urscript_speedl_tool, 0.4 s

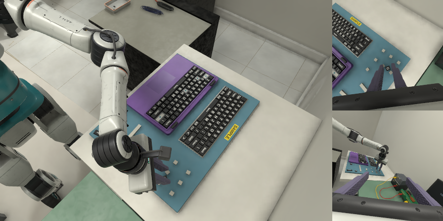R -424 442 -29, 93 19 31, 35 -29 -89, 128. L -19 647 168, 36 93 4, 13 0 -99, 27. Base. Camera 1559, -2 86 51, 100 2 0

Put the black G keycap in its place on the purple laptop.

speedl(in_tool([0.000, 0.000, 0.000, 0.00, 0.00, 0.00]), a=5) # right
rq_move(0) # right
speedl(in_tool([-0.017, -0.002, 0.036, 0.25, 0.01, -0.61]), a=5) # left
rq_move(201) # left
set_base([0.000, 0.000, 0.000])
